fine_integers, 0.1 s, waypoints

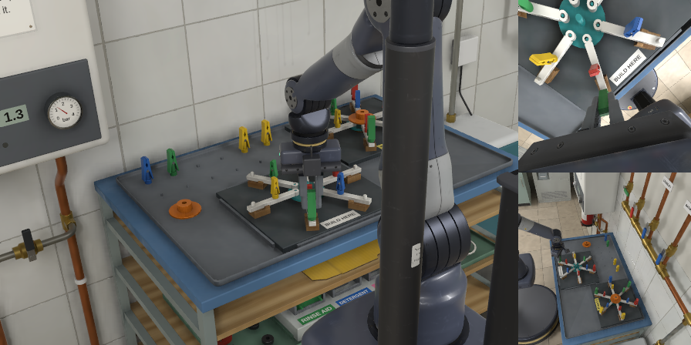R 369 -3 81, -1 1 -100, -50 -87 0, 15. Base. Camera -599 648 772, 77 -43 -47, -51 -86 -6
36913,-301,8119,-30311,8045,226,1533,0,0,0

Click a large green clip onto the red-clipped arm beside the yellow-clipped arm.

36914,-300,7918,-30334,8033,276,2733,8,3,8
